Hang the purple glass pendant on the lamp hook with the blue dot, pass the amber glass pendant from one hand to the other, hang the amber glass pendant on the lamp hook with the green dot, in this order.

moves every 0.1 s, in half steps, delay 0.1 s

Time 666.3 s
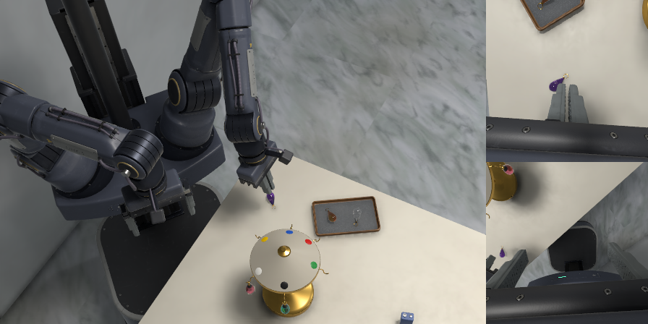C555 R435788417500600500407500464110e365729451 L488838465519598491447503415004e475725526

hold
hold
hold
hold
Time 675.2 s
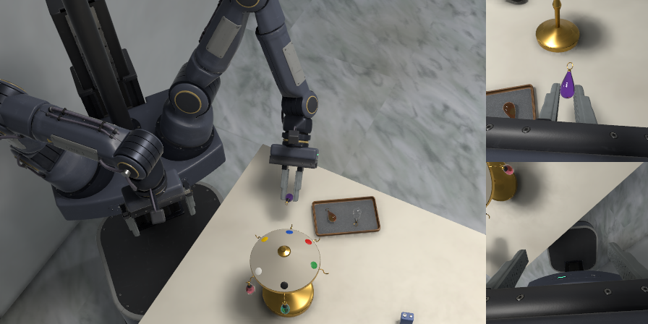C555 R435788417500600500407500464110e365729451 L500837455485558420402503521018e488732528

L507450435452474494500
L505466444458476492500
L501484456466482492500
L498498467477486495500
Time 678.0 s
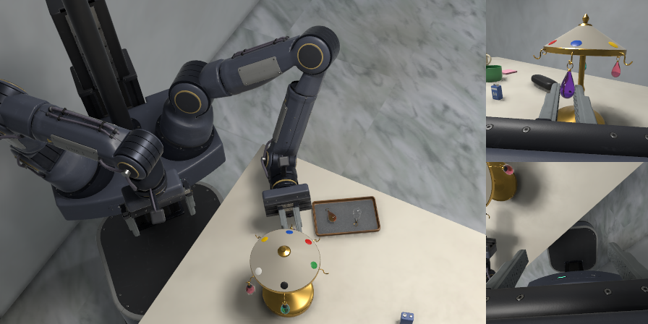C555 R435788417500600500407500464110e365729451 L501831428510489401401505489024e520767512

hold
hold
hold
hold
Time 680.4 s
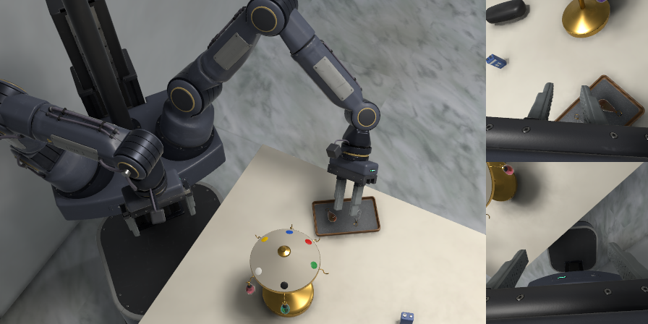C555 R435788417500600500407500464110e365729451 L534834444477576440436535569036e497738516

L555508502538554494500
L557510501535556499500
L549516501528552504500
L538522501525548507500
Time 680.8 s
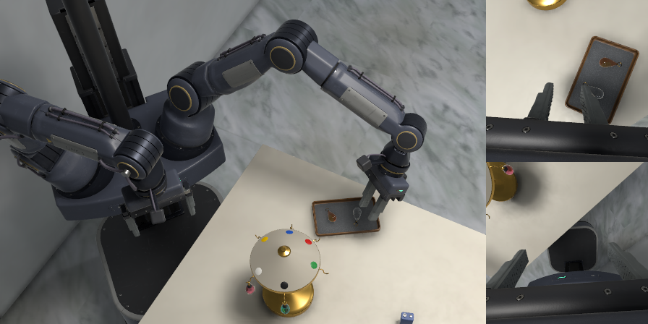C555 R435788417500600500407500464110e365729451 L546837444462589475471514595036e506751500

L520530502519538509500
L505534503513528507500
L499522504506514505500
hold
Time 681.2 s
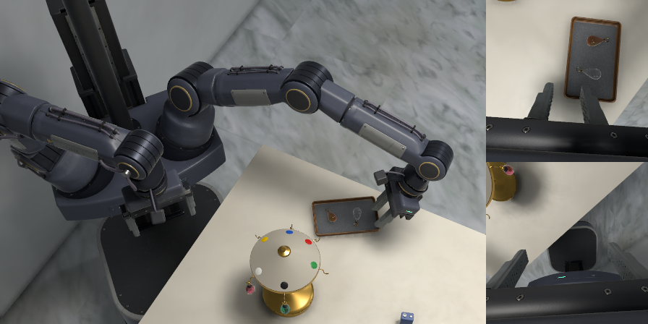C555 R435788417500600500407500464110e364729451 L550843445453588498496500600036e513771487

hold
hold
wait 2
L496496499
hold
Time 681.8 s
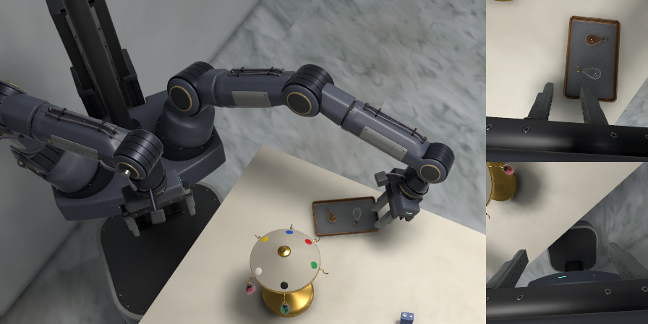C555 R435788417500600500407500464110e364729451 L550844445453588498496500600036e514773487

hold
hold
L494518500499502498492
L491536499
L491540499
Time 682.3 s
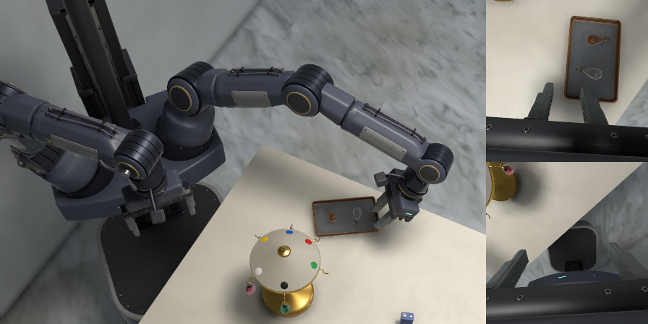C555 R435788417500600500407500464110e364729451 L550845444453588498497500600036e513772486

L491536499
L489532499500500500500
L490526501
L492518502
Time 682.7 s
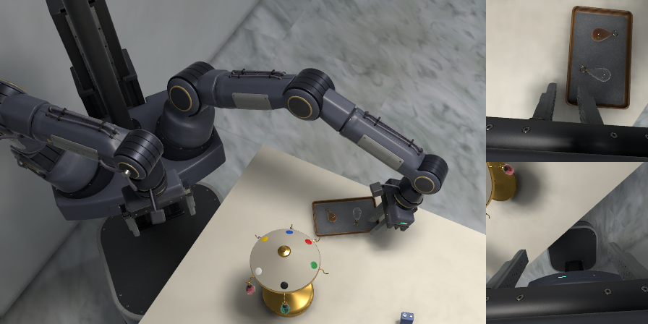C555 R435788417500600500407500464110e364729451 L548854444453588498497500600028e514775485

L496512499
hold
L496500501
hold
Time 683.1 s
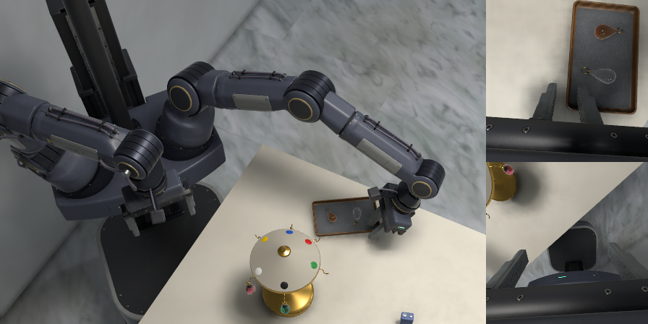C555 R435788417500600500407500464110e364729451 L548857444453588498497500600028e514776485

hold
L498498501500500500472
hold
hold
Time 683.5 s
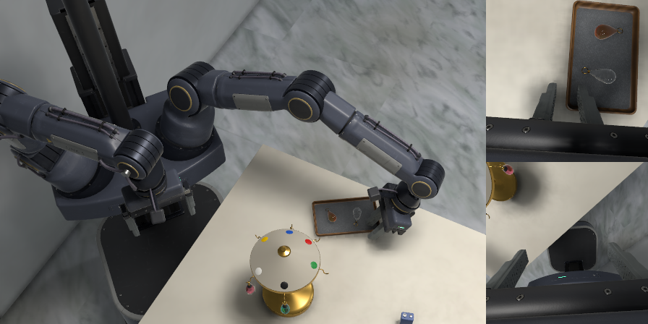C555 R435788417500600500407500464110e364729451 L548857444453588498497500600028e514776485

hold
hold
hold
hold
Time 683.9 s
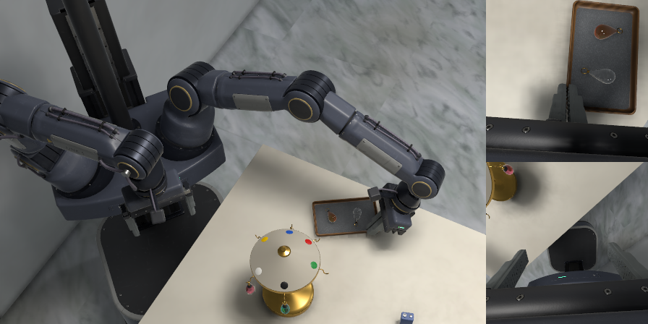C555 R435788417500600500407500464110e364729451 L548857444453588498497500600002e514776485

hold
R517510514499500498460
R540524527501500497460 L494496502
R566540542501500497460 L492496502
R583550551501500496460 L489496504
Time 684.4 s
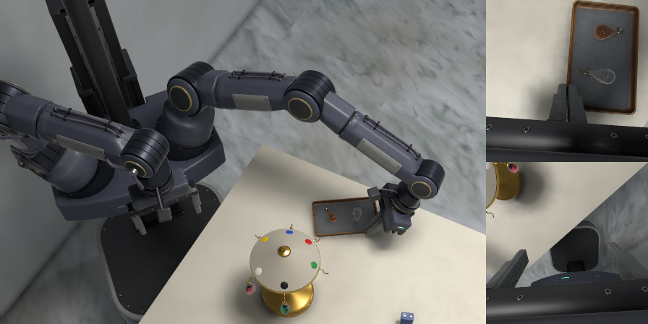C555 R440790419501600501407501464103e367730451 L547857444453588498497500600002e514775485

R591556557503500495460 L484496503
R591556557502500493460 L482496503500498500500
R589554556500500494469 L478498505
R589554558501498496500 L477496505500498500500
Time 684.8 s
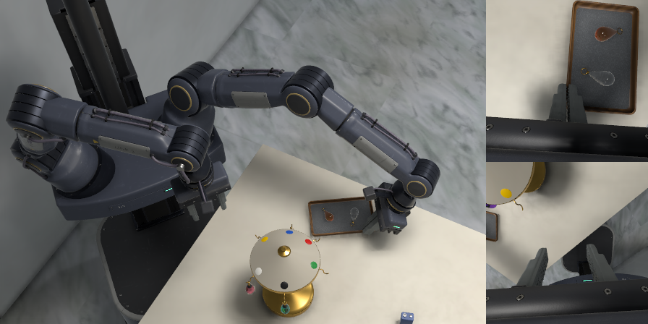C555 R459802431504600502407504464046e382734451 L545857444453588498496500600002e513772486

R589556556501498496500 L476496503
R588558554503500495500 L474496504500498500500
R588560554503500495500 L474498504
R589562556501500496500 L477498505
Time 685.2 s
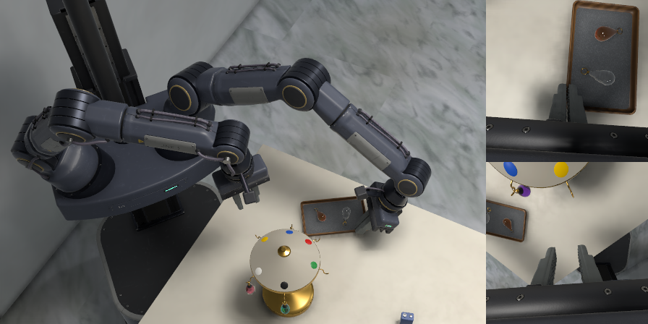C555 R479815443506600503407506464029e399743454 L540857445454589497495500600002e511767487

R586564555 L478498505
R581564550 L480496504500498500500
R571570545 L484496503
R559570536 L488498502
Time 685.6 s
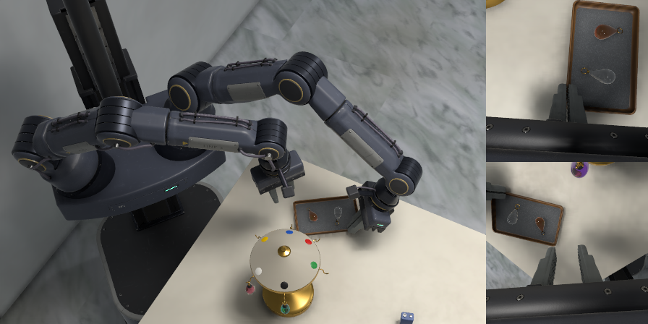C555 R499829455507600503407508464029e417759461 L535857446454589497494500600002e509763488

R541562525 L490498501
R521548514
R508526506 L494498502
L496498501
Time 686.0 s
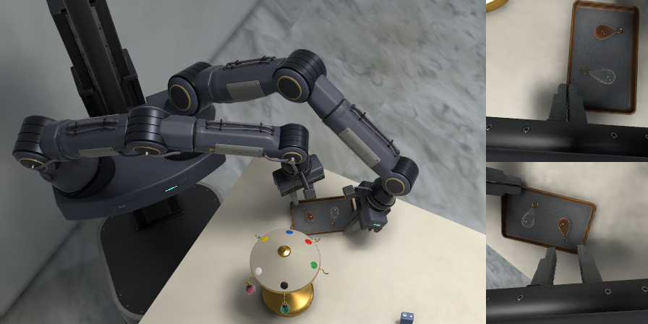C555 R508843461507600503407508464029e426774466 L534857446454588497494500600002e509762488

hold
R496498501499500498500
hold
hold
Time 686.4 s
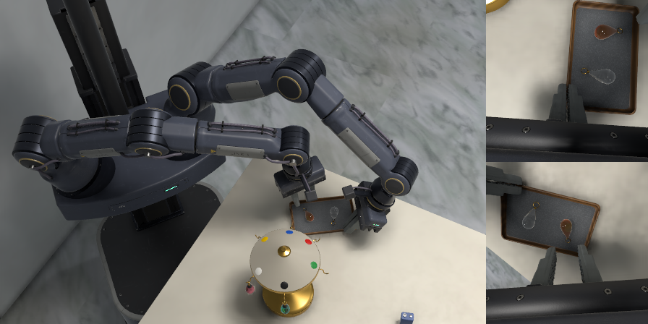C555 R509844461508600503407509464029e426774466 L534857446453588497494500600002e509762488

hold
hold
R496498501
R494496502
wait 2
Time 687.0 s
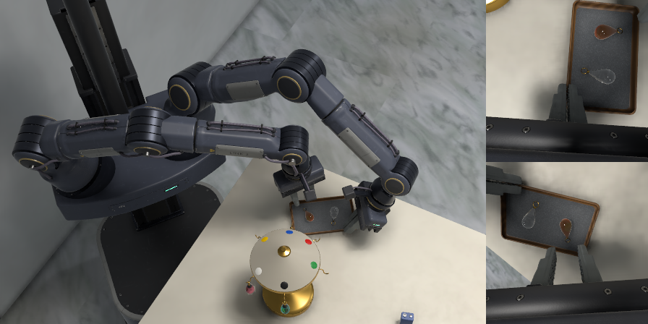C555 R508844461508600503407509464029e426773466 L534857446453588497494500600002e509762488

hold
R500518500
R502538499
R501544497
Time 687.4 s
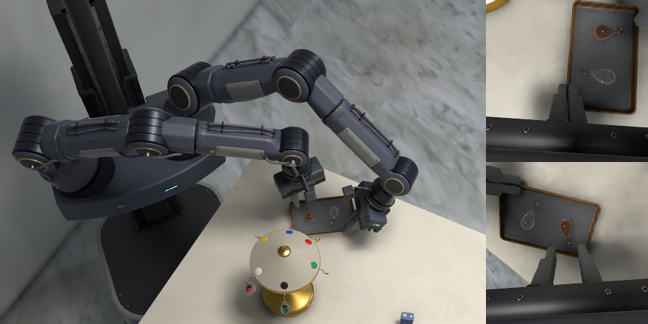C555 R509847461508600503407508464029e426774466 L534857446453588497494500600002e509762488

R502536499
R500532500
R498528501
R496522501
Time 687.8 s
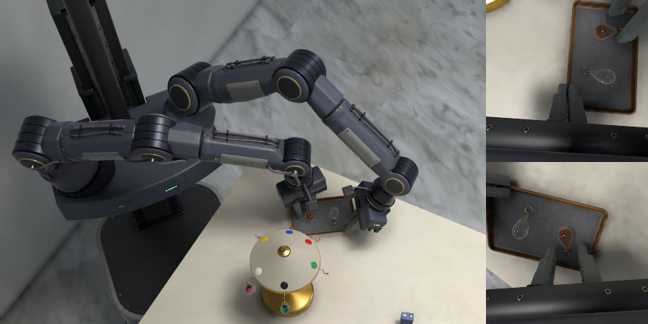C555 R510855460508600503407509464029e428779466 L534857446453588497494500600002e509762488

R499514503
hold
R496500501
hold
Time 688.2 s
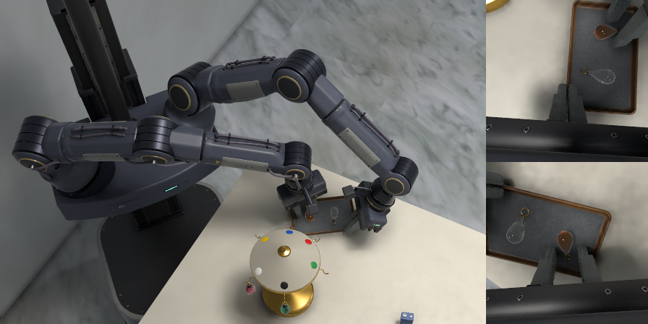C555 R510858460508600503407509464029e429781466 L534857446453588497494500600002e509762488

hold
R498498501500500500480
hold
hold
